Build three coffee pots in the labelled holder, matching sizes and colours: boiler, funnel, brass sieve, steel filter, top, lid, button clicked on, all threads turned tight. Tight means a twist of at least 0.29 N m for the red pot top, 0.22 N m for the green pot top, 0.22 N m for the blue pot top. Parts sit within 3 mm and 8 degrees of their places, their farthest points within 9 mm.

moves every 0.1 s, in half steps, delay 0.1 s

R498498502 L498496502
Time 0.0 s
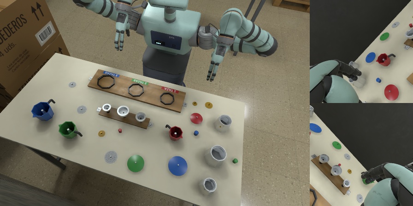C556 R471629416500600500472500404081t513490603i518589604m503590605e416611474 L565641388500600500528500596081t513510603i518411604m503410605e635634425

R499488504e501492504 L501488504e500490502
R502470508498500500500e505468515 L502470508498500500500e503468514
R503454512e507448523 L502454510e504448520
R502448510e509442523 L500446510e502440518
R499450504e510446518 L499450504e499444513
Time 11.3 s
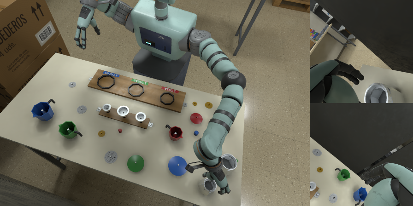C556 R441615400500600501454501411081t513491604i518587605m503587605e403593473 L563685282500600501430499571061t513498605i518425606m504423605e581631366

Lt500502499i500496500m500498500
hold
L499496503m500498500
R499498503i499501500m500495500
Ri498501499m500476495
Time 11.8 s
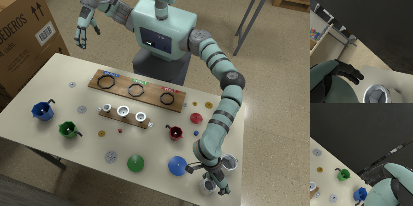C556 R441615400500600501454501411081t513491604i518587605m503587605e403593473 L563685282501600500430500571063t513498604i518423606m504422605e580632366

Rt500499500i496502499m501456479
Rt500498500i496502499m501457465
Rm501473463
Rm500491478
Rm501498490
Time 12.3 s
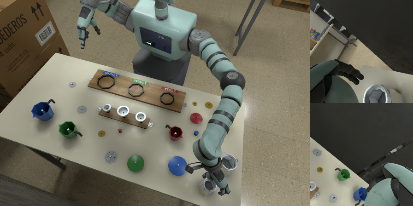C556 R441615400500600501454501411061t513490603i513589604m505537567e403593473 L563685282501600500430500571064t513499604i518422605m504422605e580632366

Rm500499496
Rt500508502i500498501
R499494503t500513501i500492501 L499504503
R499490503t500516501i500489501 L497514503498500501500
R500488500t500512500i500489501 L497520503
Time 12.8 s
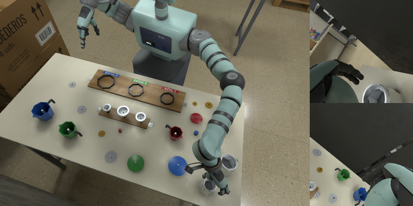C556 R441615400500600501454501411049t513498605i513584605m505536563e403593473 L562686282501600500430500571064t513499604i518422605m504422605e580632366

R502490495500498500500t500511500i500488500 L499520503t500496500i500502500m500503500
R504494488500494500500t500513500i500487500 L499514503t500491500i500508500m500508500
R505502481500490500500t500513500i500489500 L499508503t500487500i500511500m500512500
R504516474498488501500t500511500i500488500 Lt500488500i500511500m500512500
R507528469498486501500t500508500i500488500 Lt500501500i500511500m500512500
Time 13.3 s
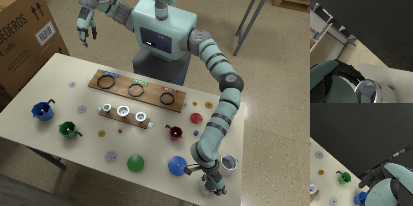C556 R442614396500600501459501409022t513517605i513566605m505536563e404593471 L562691281500600500430500571047t513490604i518430606m504431606e580635365

R506546467499486498500 Lt500494499i500503499m500502499
R505560465499486498500t501508498i501490498m500500499 L500494504t501476496i500511498m500505498
R505572465498486501500t500501500i500498500m501500500 L499480507t503459488i499517496m500507497
R508578466498486501500t500502499i500497499 L496462512t504458486i499523494m500512496
R508586468499486498500t501515495i502485495m500500498 L491454530500496500500t504459486i499526493m501516496
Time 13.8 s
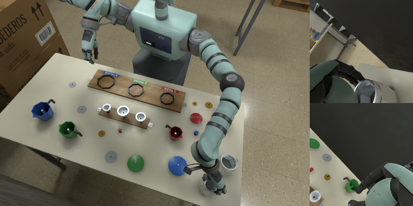C556 R444631385499600501471500404008t513525604i514554605m505536562e401600463 L562689282500600500430500571043t513488604i518432605m503431605e581634365

R506590467499486498500t499500500i499500500m500501500 L483452553500492500500t504461486i499527493m501517496
R506592467498486501500t500505499i500496499 L474456578500488500500
R506596467498486501500t501514495i502488495m500500499 L465460599500484500500t504460485
R506596472499486498500t500501500i500499500m500499500 L461464614503482501500
R504592474499488498500t499493503i498508503m500500501 L458468622503480501500
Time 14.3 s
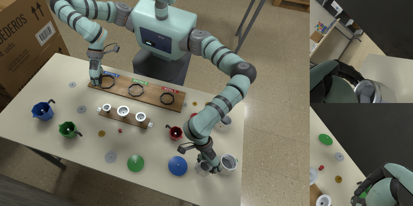C556 R446657375500600501484501401000t513535601i516543602m505537561e399613454 L555678301500600499423501563043t513488604i517433605m503432605e588624370

R503588481498492501500t499491503i498510503 L457474624502480499500
R502584488498496501500i498506502m500500501 L457478624504480498500
R500574496 L458484624504478500500
R500564500 L457490624503478501500
R499550503500498500500 L457496626502480499500e469474498
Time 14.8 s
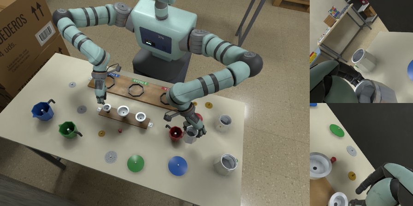C556 R447681371500600500490500401006t512526604i513553606m505537563e398626448 L544673334500600499412500548043t513488604i517433605m503432605e591615374

R500536504 L457500626504480498500e460478493
R500516504 L457508624504480498500e452484488
R501502502 L458516624504480498500
L458518624503480501500
L459522621503480501500t502460485
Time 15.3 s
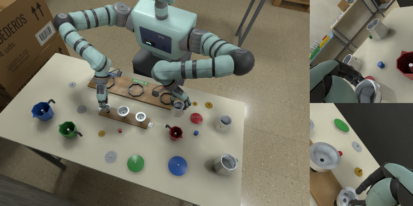C556 R447687371500600501491501400006t512526604i513553606m505536563e397631447 L531676371500600499404501529043t513488604i517433605m503432605e578612371

L464524606504482498500
L472522588504486498500
L481516562503490501500e453528487
L488512540503492501500e469518493
L495506519
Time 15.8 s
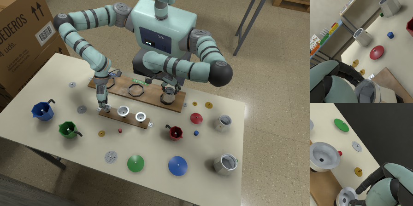C556 R446687371500600501491500400006t512526604i513553606m505536563e397631447 L525682390501600499402501519043t512488604i517433605m503432605e564620366

hold
L501498502
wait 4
L501498502
hold
hold
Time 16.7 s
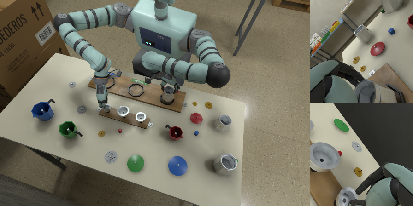C556 R447687371500600500491500400006t512526604i513553606m505536563e397631447 L524683391501600501402501517043t512488604i517433605m503432605e562622365

hold
R503498501
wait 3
R500498500t500505500i501494500 L500500500500502500500t502478496i500514498m500509498
R500502500497500499500 L498504501t499500500i500501500m500501500
R501508502t500505500i501493500 L496506502501502502500t500501500i500499500m500499500
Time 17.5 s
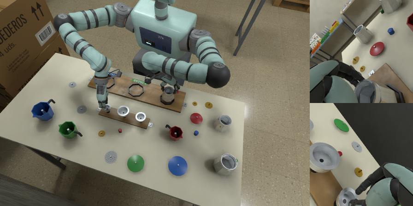C556 R447688370500600500491500400003t512528605i513551606m505536563e397631447 L524683391501600501402501518044t512488605i518433605m503432605e562622365

R501512502t500505500i501493499 L498508501t500501500i500498500m500498500
R501516502t500505500 L501512502i500498500m500498500
R501516502t500505500 L501514502t501495500i500502500m501502500
R501512502t500501500 L501512502t502483498i500510499m501506499
R501506502t500501499m500500499 L501508502t501482498i500511499m500507499
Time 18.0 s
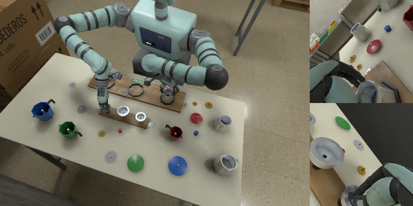C556 R447692370500600499490500400000t512534605i514544605m505536563e397634447 L524687391500600501402500519047t512490605i518431605m503430606e561624365

R503502501500502500500t501499499i500501500 L501504502500502500500t500495500i500503500m500501500
Rt500495499i499505500 L501498502t499503500i500498500m499498500
Rt500493500i499508500m500500501 L501480502t499504500i500497500m500497500
R501496502500498500500t500493500i499509500m500500501 L504462498t500504500i500496500m500497500
Rt500491501i499511501 L512450488t500504500i500496500m500497500
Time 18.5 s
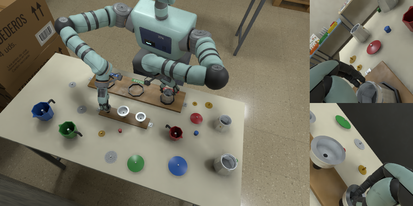C556 R447693370500600500490500401000t513532603i514545604m505536562e397634446 L523685391500600501402500520050t512491605i518430605m503429605e561624365

R502496504t500491501i498511501 L522448474500496500500
R501496502t500490502i498511502 L536458450500492500500t501508500i500493500m500493500
R501492502t500488502i498512502 L551470431500490500500t501512500i500489500m500488500
R501480502t500487503i498513503 L563480417497490499500t501512500i500489500
R503470501t500493502i499508502m500500499 L570488408497488499500
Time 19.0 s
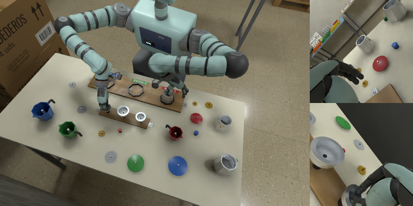C556 R447692370501600500490500400000t513532602i514547603m505537563e397634447 L533674378500600502401499514071t513502605i518419606m503419606e576613370

R503464503t499495502i499506502 L571494405497486499500
R509458505500498500500m500500498 L572498403497486499500
R524448510500492500500 L570502403497488499500
R545440514500488500500 L570506403497488499500
R569442521500480500500i499504501 L572508403497486497500
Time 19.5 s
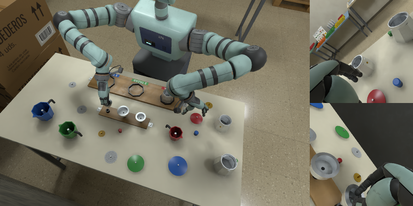C556 R451680371500600499494499400000t513533603i514548604m506537561e398628447 L552674351499600502400499501080t513507604i518414605m503415605e593611377

R590448528500474500500 L572510403497488497500
R604460530500470500500 L572512403497488499500
R608472531500468500500 L573512405497486499500
R609484533502466499500 L571512405497488497500
R610492534502466499500 L567510407497488497500
